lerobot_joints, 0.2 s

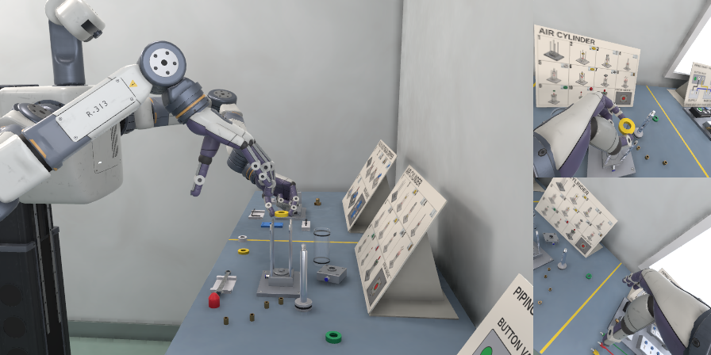R joints 54 73 -25 114 78 -88 22, 500 -371 337, 0 0 -100, 99 17 0, 96, tips 15 -12 123, 21 106 124, 4 106 125, -13 107 122, -28 104 102. L joints 94 41 -115 113 17 -29 145, 561 6 191, 6 -77 -63, -100 -8 0, 17, tips 15 -24 124, 15 -68 126, 6 -45 64, -10 -42 58, -21 -41 52. Torso joints 711. Base. Camera 629 -1146 517, -9 98 -20, 100 9 -1
{"right_j1.pos": 53.7, "right_j2.pos": 72.8, "right_j3.pos": -24.5, "right_j4.pos": 113.9, "right_j5.pos": 77.6, "right_j6.pos": -87.8, "right_j7.pos": 22.0, "right_grip.pos": 100, "right_thumb_x.pos": 15.0, "right_thumb_y.pos": -12.0, "right_thumb_z.pos": 123.1, "right_index_x.pos": 21.1, "right_index_y.pos": 105.7, "right_index_z.pos": 124.2, "right_middle_x.pos": 4.0, "right_middle_y.pos": 106.3, "right_middle_z.pos": 125.3, "right_ring_x.pos": -12.5, "right_ring_y.pos": 106.8, "right_ring_z.pos": 121.6, "right_little_x.pos": -28.1, "right_little_y.pos": 104.4, "right_little_z.pos": 102.2, "left_j1.pos": 94.3, "left_j2.pos": 41.2, "left_j3.pos": -115.3, "left_j4.pos": 113.4, "left_j5.pos": 17.2, "left_j6.pos": -29.1, "left_j7.pos": 144.7, "left_grip.pos": 18, "left_thumb_x.pos": 15.2, "left_thumb_y.pos": -24.2, "left_thumb_z.pos": 124.3, "left_index_x.pos": 15.5, "left_index_y.pos": -68.0, "left_index_z.pos": 125.6, "left_middle_x.pos": 6.4, "left_middle_y.pos": -44.7, "left_middle_z.pos": 64.2, "left_ring_x.pos": -9.7, "left_ring_y.pos": -41.6, "left_ring_z.pos": 57.8, "left_little_x.pos": -21.5, "left_little_y.pos": -40.9, "left_little_z.pos": 52.4, "t1.pos": 711.4, "forward.pos": 0.0, "left.pos": 0.0, "turn_left.pos": 0.0}

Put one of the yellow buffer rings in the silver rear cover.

{"right_j1.pos": 54.3, "right_j2.pos": 72.5, "right_j3.pos": -24.5, "right_j4.pos": 113.6, "right_j5.pos": 77.6, "right_j6.pos": -88.3, "right_j7.pos": 21.9, "right_grip.pos": 100, "right_thumb_x.pos": 14.9, "right_thumb_y.pos": -11.9, "right_thumb_z.pos": 123.1, "right_index_x.pos": 21.1, "right_index_y.pos": 105.6, "right_index_z.pos": 124.3, "right_middle_x.pos": 3.9, "right_middle_y.pos": 106.2, "right_middle_z.pos": 125.3, "right_ring_x.pos": -12.6, "right_ring_y.pos": 106.7, "right_ring_z.pos": 121.6, "right_little_x.pos": -28.1, "right_little_y.pos": 104.4, "right_little_z.pos": 102.2, "left_j1.pos": 88.8, "left_j2.pos": 40.9, "left_j3.pos": -113.7, "left_j4.pos": 111.5, "left_j5.pos": 12.1, "left_j6.pos": -29.0, "left_j7.pos": 145.7, "left_grip.pos": 2, "left_thumb_x.pos": 16.0, "left_thumb_y.pos": -30.8, "left_thumb_z.pos": 122.9, "left_index_x.pos": 16.2, "left_index_y.pos": -61.4, "left_index_z.pos": 124.3, "left_middle_x.pos": 6.4, "left_middle_y.pos": -44.7, "left_middle_z.pos": 64.2, "left_ring_x.pos": -9.9, "left_ring_y.pos": -41.0, "left_ring_z.pos": 58.3, "left_little_x.pos": -21.2, "left_little_y.pos": -40.9, "left_little_z.pos": 52.4, "t1.pos": 708.8, "forward.pos": 0.0, "left.pos": 0.1, "turn_left.pos": 0.0}
